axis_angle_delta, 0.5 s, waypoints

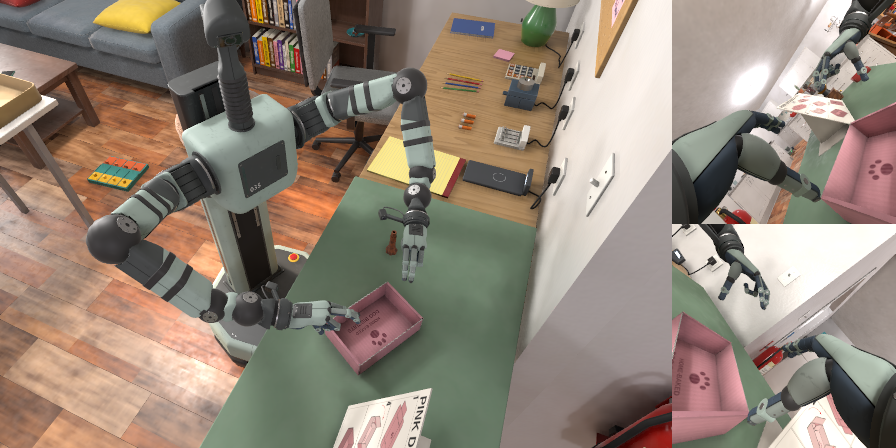R 563 -129 157, 45 43 -78, 52 59 62, 81, tips 13 -11 103, 20 89 104, 5 90 105, -8 34 56. L 575 80 167, 43 -52 -74, -48 56 -68, 81, tips 13 11 103, 20 -89 104, 5 -90 105, -8 -34 55. Base. Camera 910 -441 1043, -49 43 -76, 67 74 0

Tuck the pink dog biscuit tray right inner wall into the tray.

right position: -0.3 -0.1 1.3; rotation: 0.66 -0.37 -0.65 10.5; thumb: 0.0 0.0 0.1; index: 0.0 0.0 0.0; middle: 0.0 0.0 0.0; ring: 0.0 0.0 0.0
left position: 0.1 0.5 0.6; rotation: -0.76 -0.64 -0.14 3.6; thumb: 0.0 0.0 -0.1; index: 0.0 0.0 0.0; middle: 0.0 0.0 0.0; ring: 0.0 0.0 0.0
base: 0.0 0.0 0.0
